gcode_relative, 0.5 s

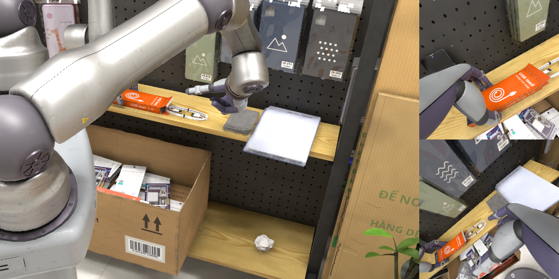R 465 267 129, -56 65 -51, 79 24 -57, 72, tips 17 -12 136, 28 115 137, 6 37 99, -11 31 88. L 298 507 23, 16 -13 -98, -61 -79 1, 61, tips 17 -12 137, 26 -90 138, 5 -89 138, -15 -87 134. Camera 71 -818 825, 29 76 -58, 95 -31 6

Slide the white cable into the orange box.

T1 G91 G1 X4.5 Y36.8 Z-40.8 A5.5 B12.4 C-8.0 S71.7
T2 G91 G1 X0.0 Y0.0 Z0.0 A0.0 B0.0 C0.0 S43.6
T2 M100 (thumb) 0.1 -5.3 0.0
T2 M100 (index) -0.5 3.8 0.1
T2 M100 (middle) 0.0 2.2 0.0
T2 M100 (ring) -0.1 1.2 0.0
